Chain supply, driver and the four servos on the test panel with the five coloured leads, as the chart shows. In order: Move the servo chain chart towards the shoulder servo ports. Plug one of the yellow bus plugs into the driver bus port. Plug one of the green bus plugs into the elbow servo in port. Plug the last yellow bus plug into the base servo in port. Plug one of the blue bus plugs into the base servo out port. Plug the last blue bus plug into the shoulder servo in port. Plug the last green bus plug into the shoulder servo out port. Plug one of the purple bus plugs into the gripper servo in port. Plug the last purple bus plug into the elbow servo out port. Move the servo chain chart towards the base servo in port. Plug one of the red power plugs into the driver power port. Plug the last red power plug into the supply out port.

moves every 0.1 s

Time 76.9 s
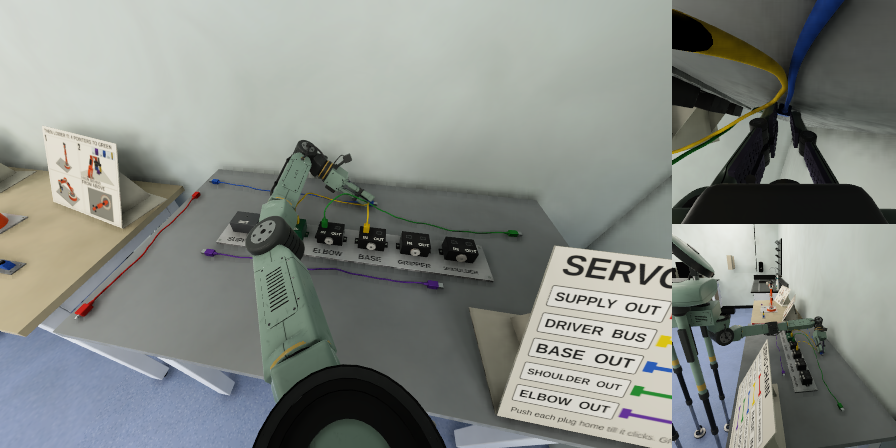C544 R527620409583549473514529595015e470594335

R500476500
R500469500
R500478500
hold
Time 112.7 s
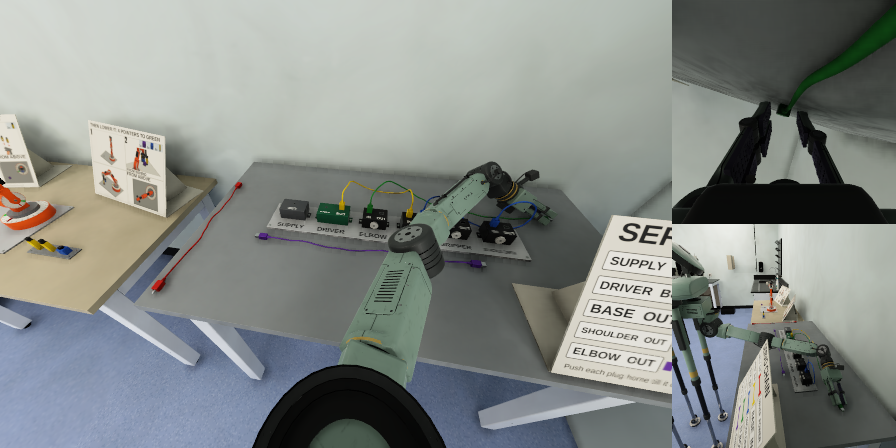C544 R661621389587547488497529596033e543596332

hold
hold
hold
hold
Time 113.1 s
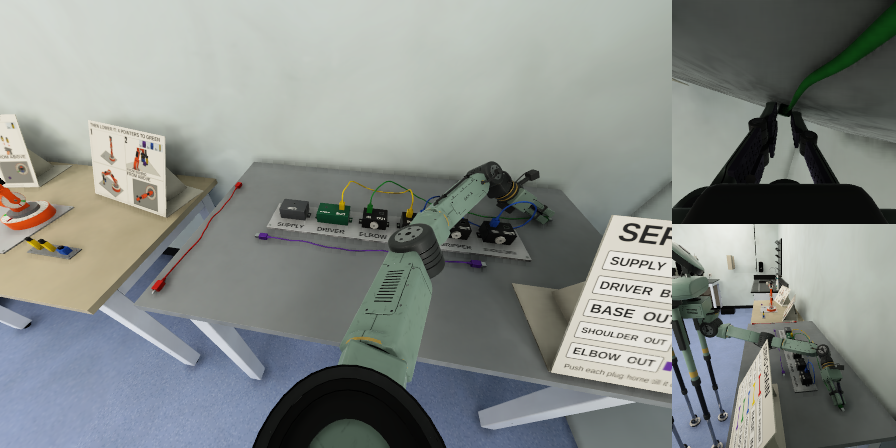C544 R661621389587547488497529596017e543596332

hold
hold
hold
hold
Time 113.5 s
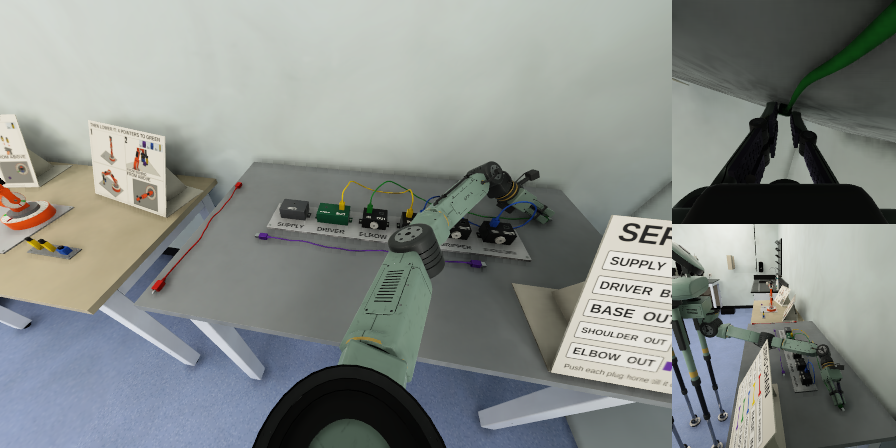C544 R661621389588547488497529596016e543596332

R500497500
R500492500
R500482500
R500470500
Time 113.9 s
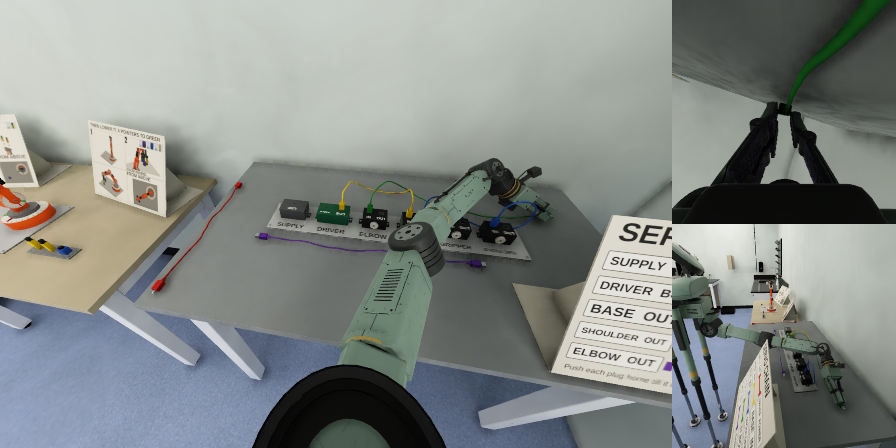C544 R661617389587547488497529596015e543595332

R500472499
R500486499
hold
hold
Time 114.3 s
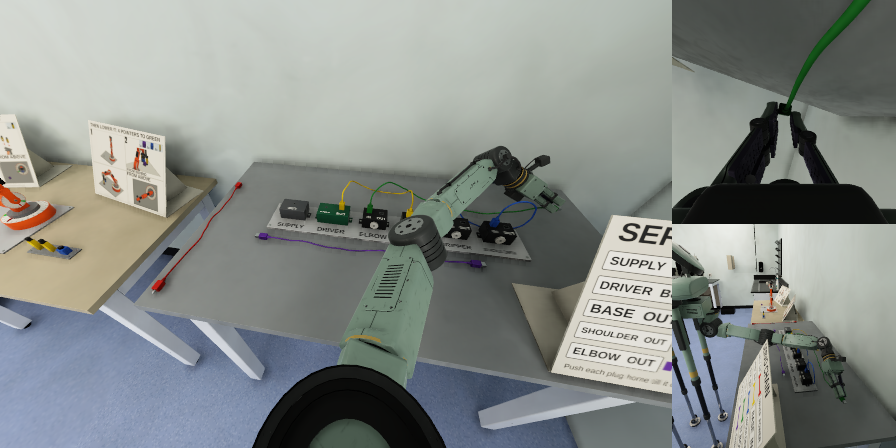C544 R661609389587547488497529596015e543591333

R498494498505505504500
R495486496510510507500
R492480494512511509500
R490479492512511509500
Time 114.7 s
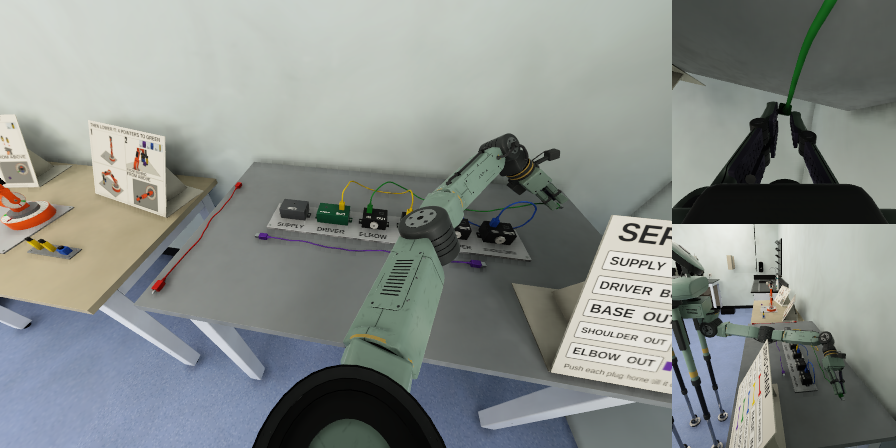C544 R659604387582556485506518598015e547583332

R489477491512511509500
R489478491511512509500
R489479490511512509500
R488480490512511509500
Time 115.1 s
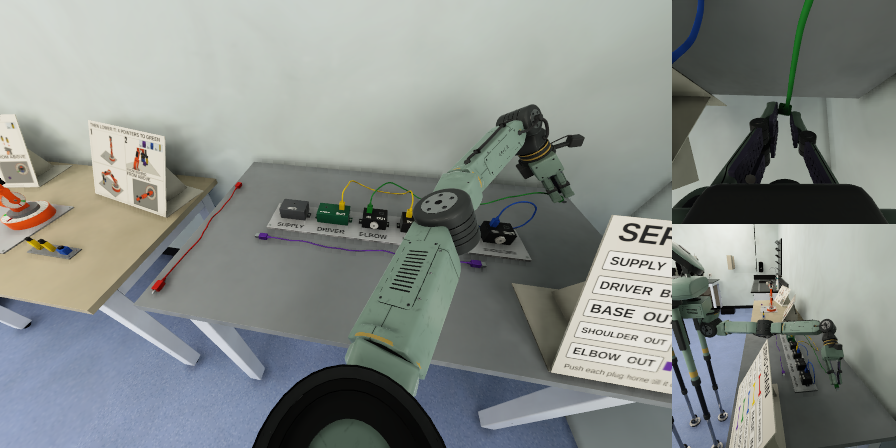C544 R654595384571569483522502598015e550571329

R487481490512511509500
R487480489511512509500
R487480487511512509500e497480498
R486482487512511509500e490484502
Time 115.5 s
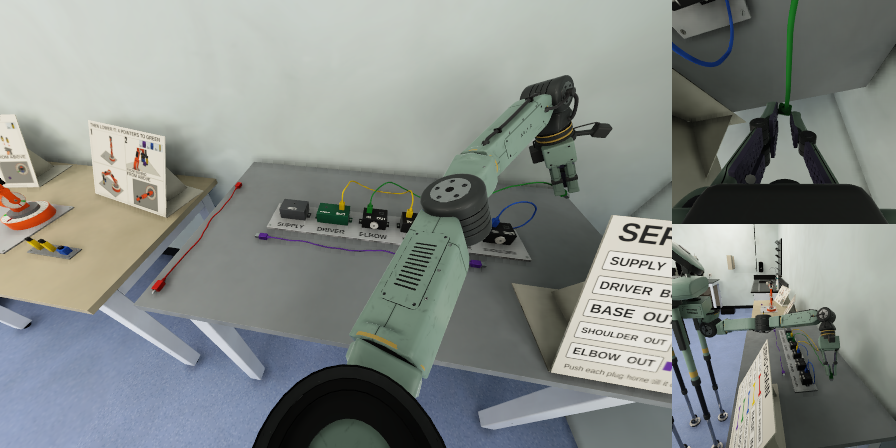C544 R648586379558580485539489591015e550564328

R484484487512511509500
R484485486511512509500
R484486485511512508500
R483488485511511508500
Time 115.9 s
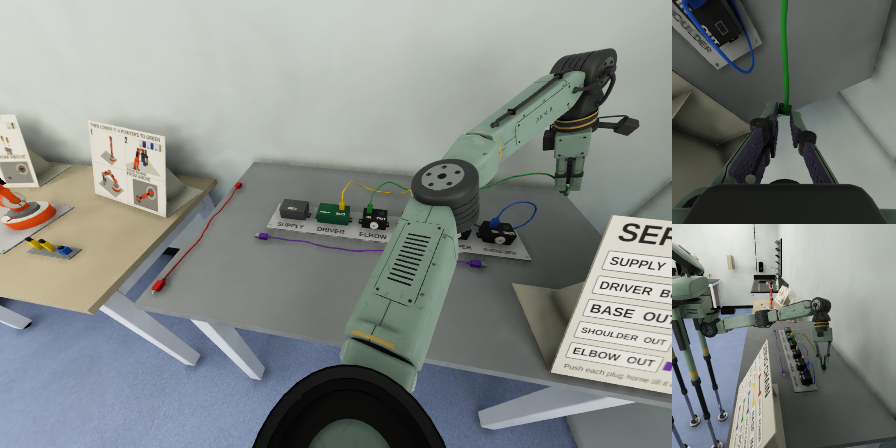C544 R641579373545589492556479580015e544559330

R482490484511511509500
R481493483511512509500
R481499483511512509500
R480503483511511509500e481493506
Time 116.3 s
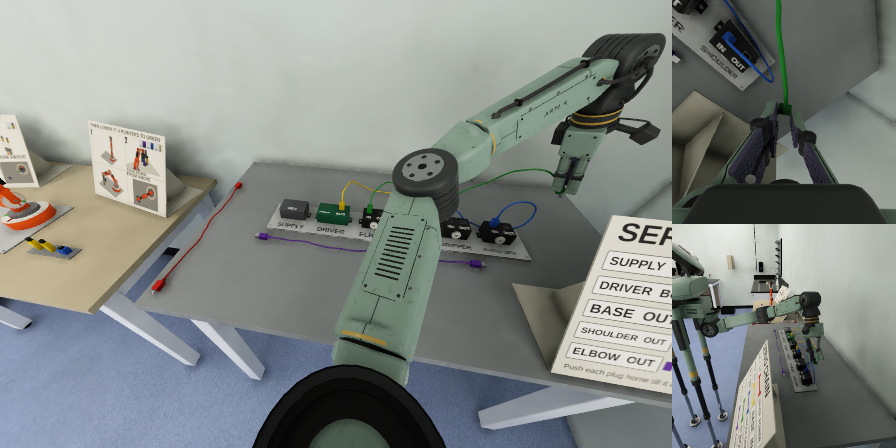C544 R633577366533594502572474565015e537556333

R481507485511511509500e482494505
R482512486511511509500e484497505
R484517489511511509500
R486520492511512509500
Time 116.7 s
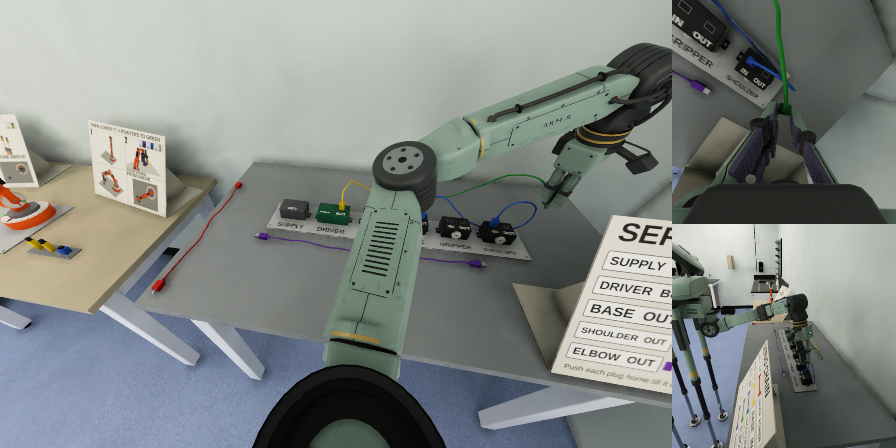C544 R625582360521597515584474547015e529554335

R489521495510511509500
R490524497511511509500
R493524500511511509500
R494525503512511509500e497501501
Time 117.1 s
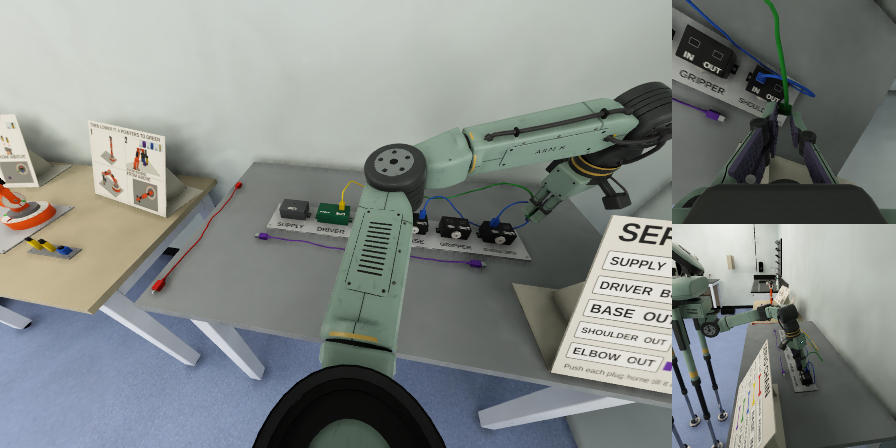C544 R621592358512595528594480527015e526556337

R496524507512511508500e498500501
R498522510511511508500e500500500
R499518510511511508500e502502500
R500512509511511508500e503500499
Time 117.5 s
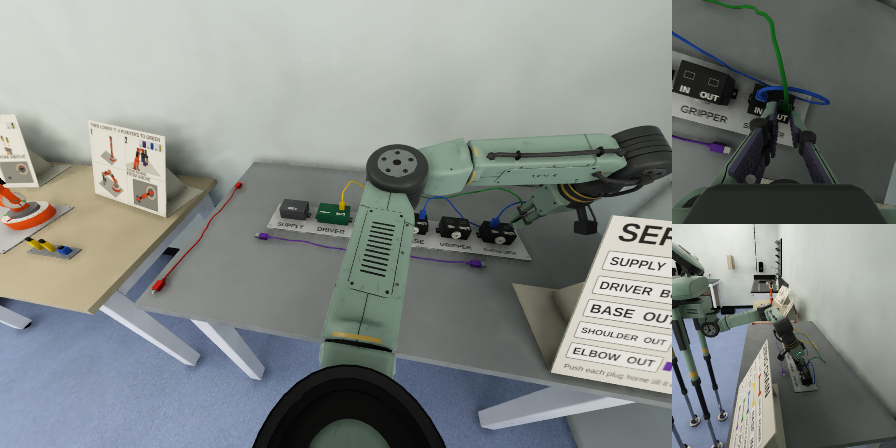C544 R620602362506590543599489508015e526557337

R501505506507507505500
hold
R500500500
hold
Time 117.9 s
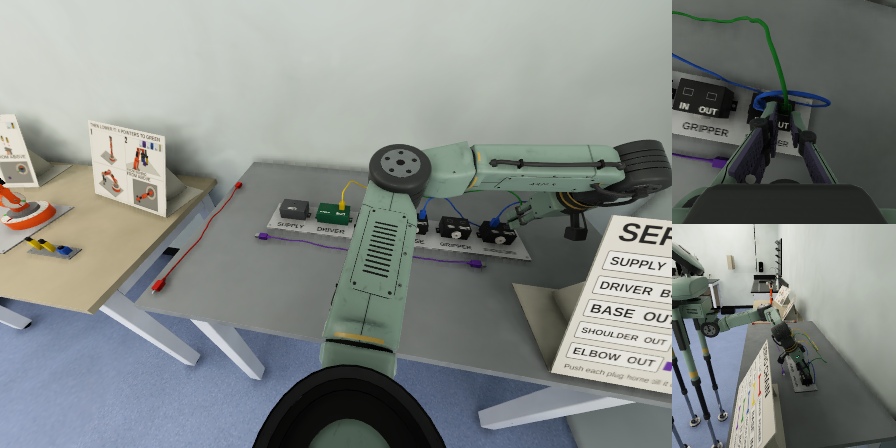C544 R620603364505588548600493501015e527556337

hold
hold
hold
R501503499500497501500
R502506498500494501500
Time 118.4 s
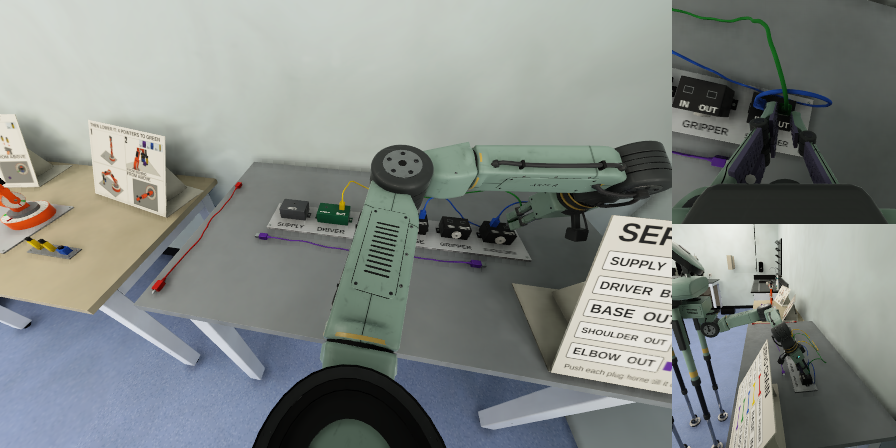C544 R620604363503588548600494504015e527556337

R502507500500495501500
R500505503
R500504503
R500504501
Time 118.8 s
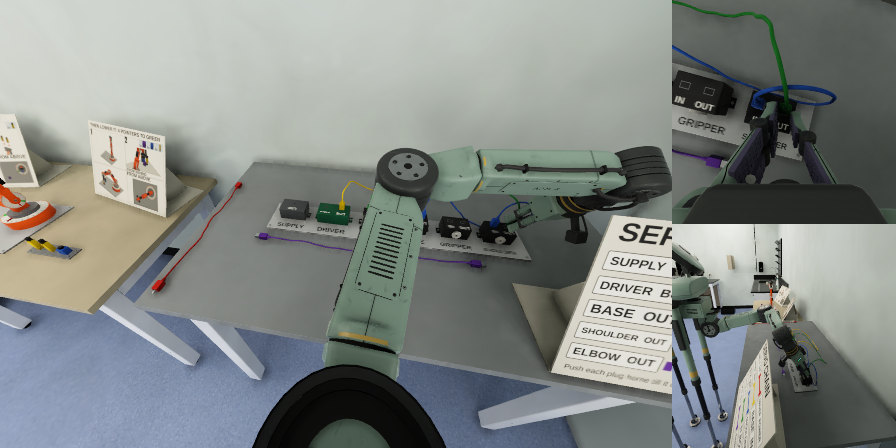C544 R621606364501588548600494508015e530558336

R500503500
R500503500499501500500
R500504500499502500500
R499505500499504500500
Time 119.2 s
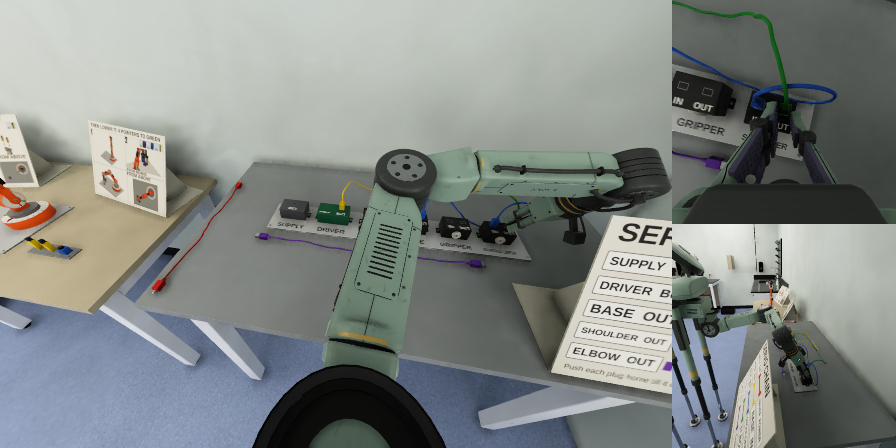C544 R621606364502588548600494505015e529558337

R499505500499506500500
R499505500499505500500
hold
R500503501499501500500
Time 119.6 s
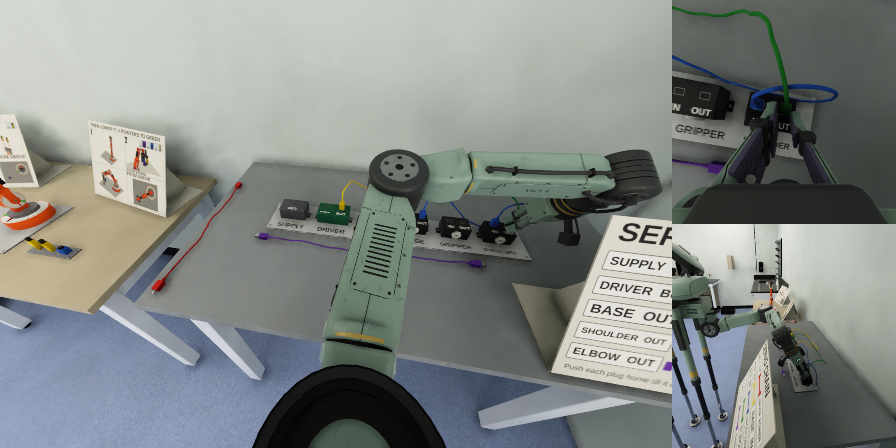C544 R620607364505588548600494500015e527559337

hold
hold
R499503501500507500500
R499505501500512501500e487500503
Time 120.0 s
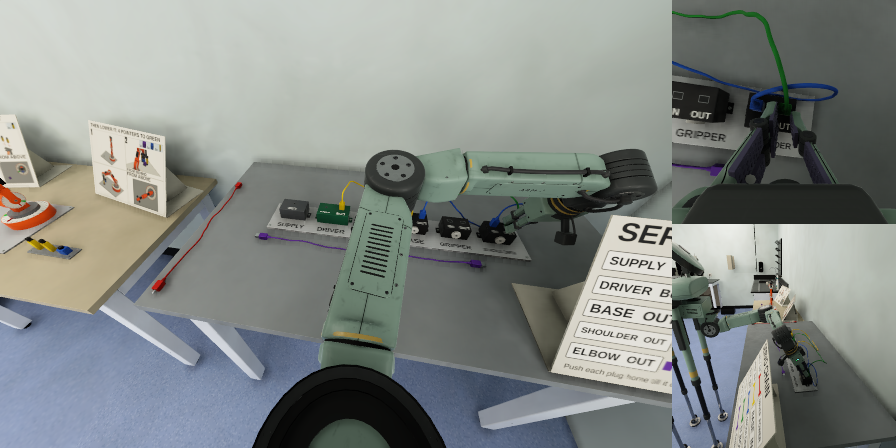C544 R620607364508588547600494493015e525559338

R499507502499509500500
R500510502
R501513502
R501514502
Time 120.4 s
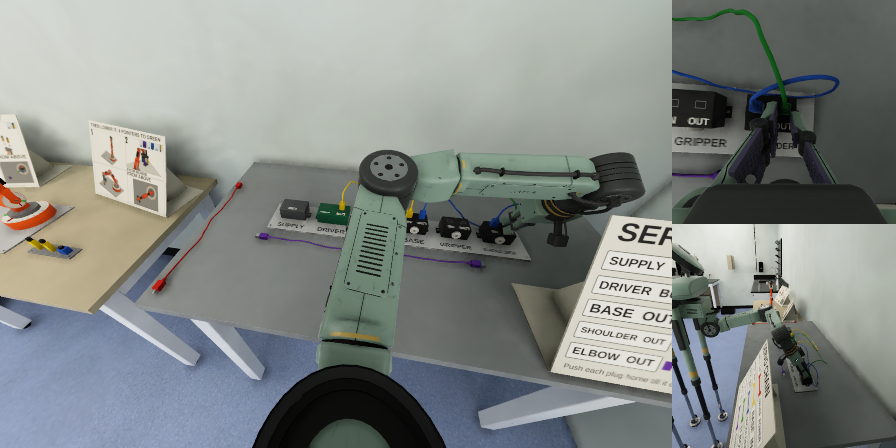C544 R620609364511588546599494488015e523560339

hold
hold
R501505501500500500500
R500500500
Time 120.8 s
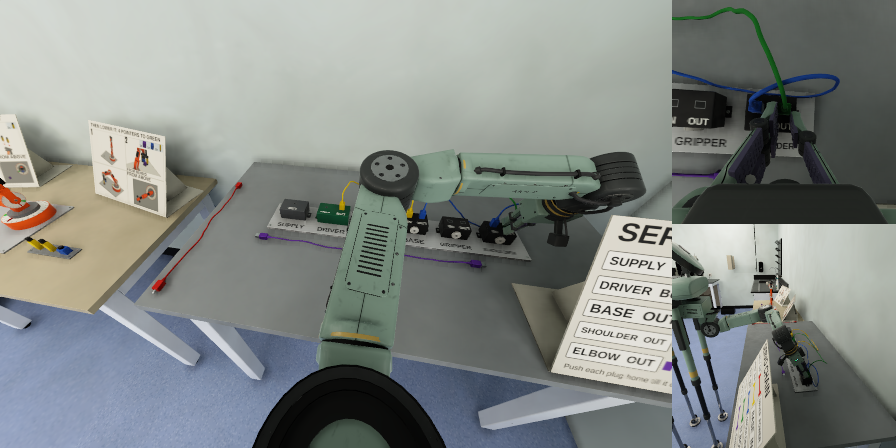C544 R620609364510588546599495488015e523560339

R500499500
R500498500
hold
hold
R500498500501500500510
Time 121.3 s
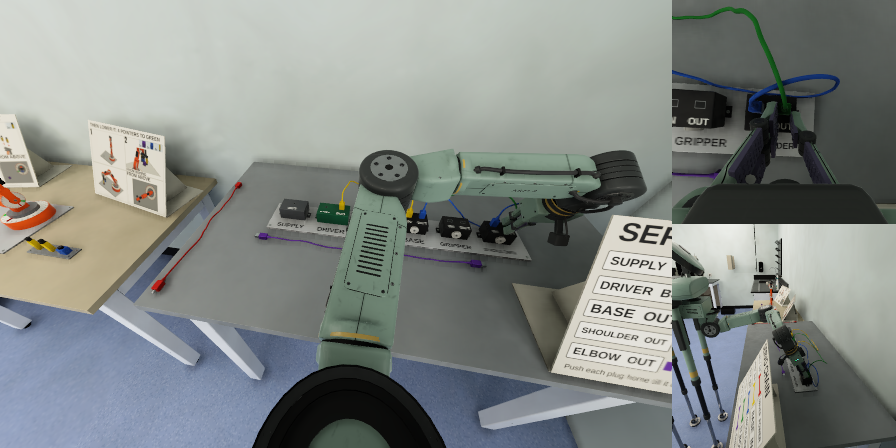C544 R620609364510588546599495488015e523560338

hold
R500499500
hold
R499490495
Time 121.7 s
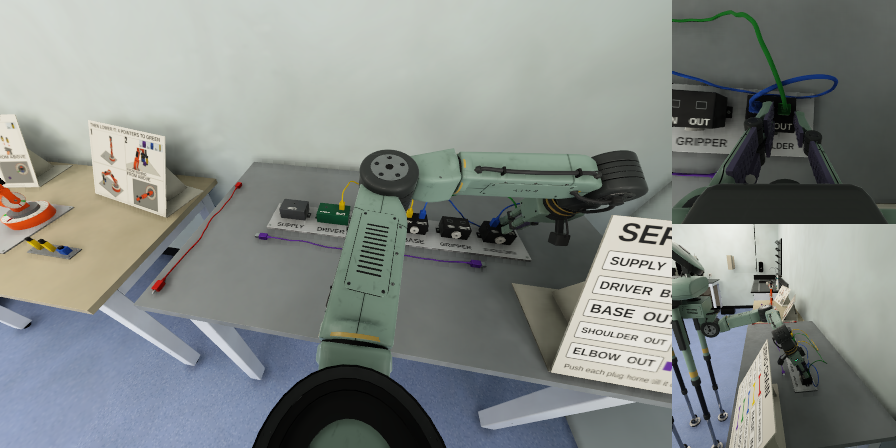C544 R620608364510588546599495488025e523559338

R497471486e497483496
R496465486500498498505e496479495
R497476495499495496500e495489498
R498487504499493494500
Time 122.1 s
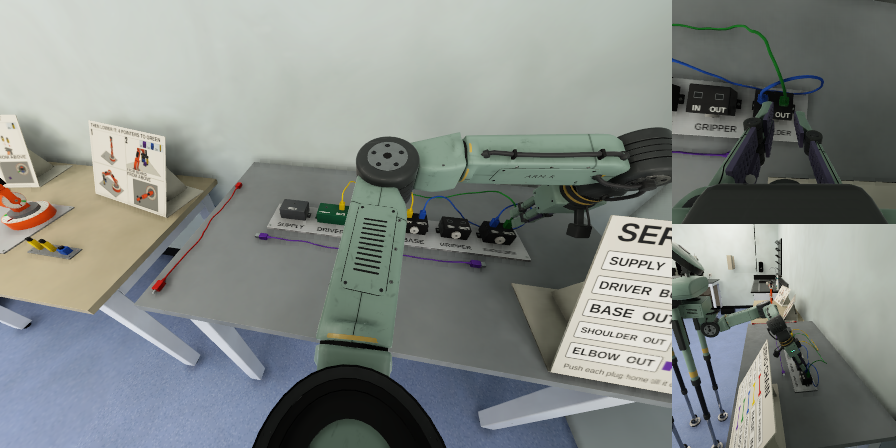C544 R618597360512588547599492491028e522553337

R497489506499493493500
R495487505498493493500
R494487506498493493500
R493488506498494493500
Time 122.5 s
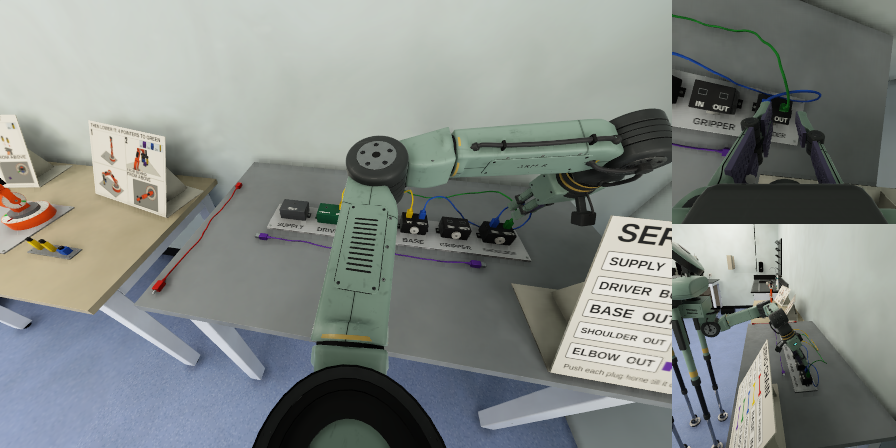C544 R617591363516587546598481502030e518553338

R491489505498493493500
R490489504498493493500
R489490503497494493500e483499501
R488491503497495492500e481499501
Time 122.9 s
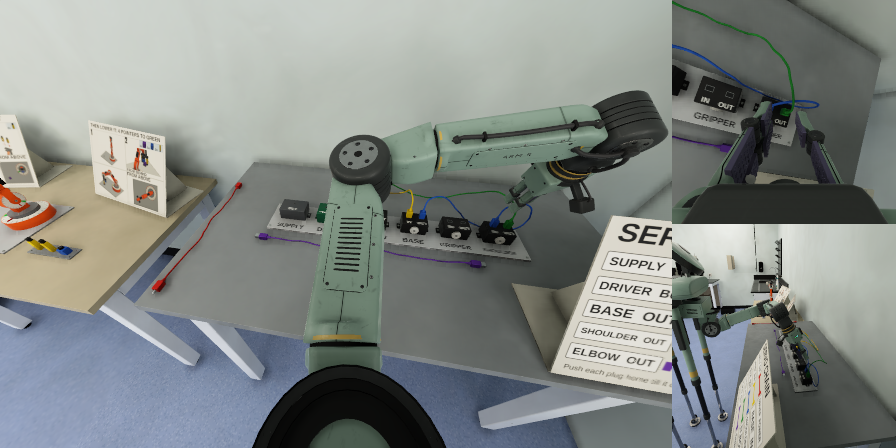C544 R612586364521587544595471513030e511553339

R488492502497495492500
R487493501496494492500
R486495501495494492500
R485495501495495492500
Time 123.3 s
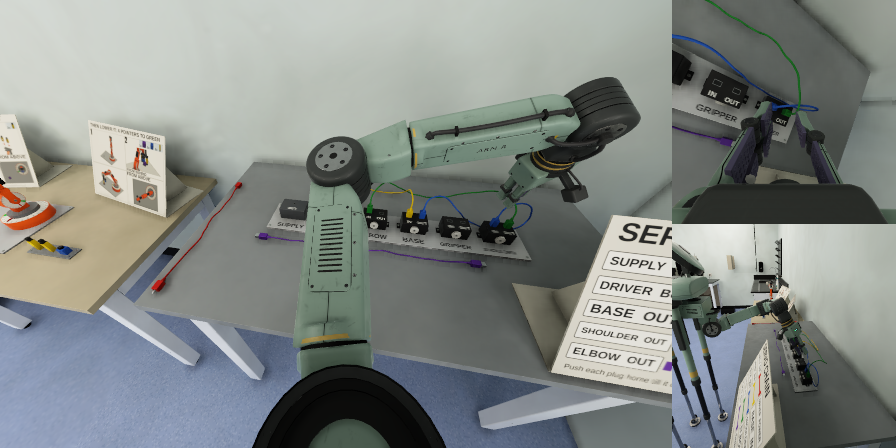C544 R606583365528587541589460523030e502555339

R485496500495496493500
R485498499495495493500
R485499499494495492500
R485499499493495492500e478511500
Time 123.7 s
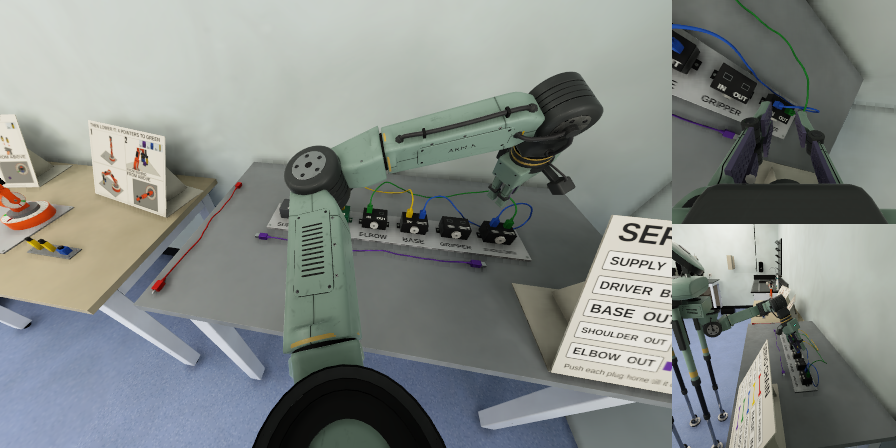C544 R600582365535586537582452532030e493559340

R485500498493496492500e478511499
R486501497492496492500e479513499
R486503497492496493500
R486504496491496493500
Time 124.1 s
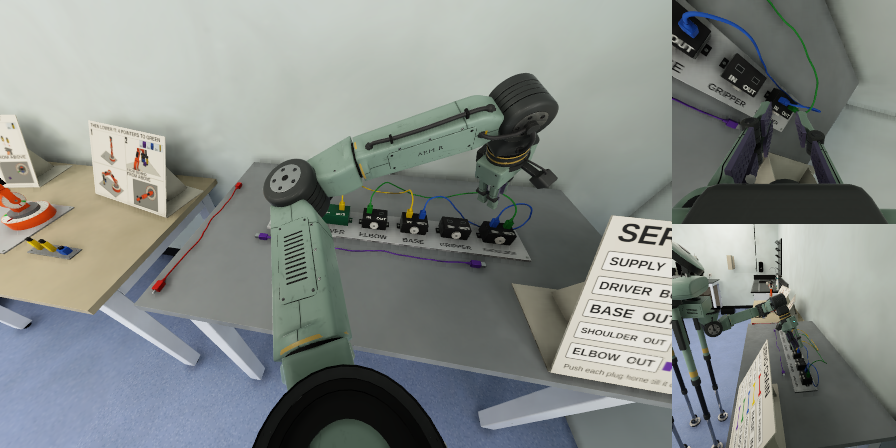C544 R593583364543585530573448543030e484565340

R485504496490496492500
R486505496490496493500
R487506496490495493500
R491505496492497495500
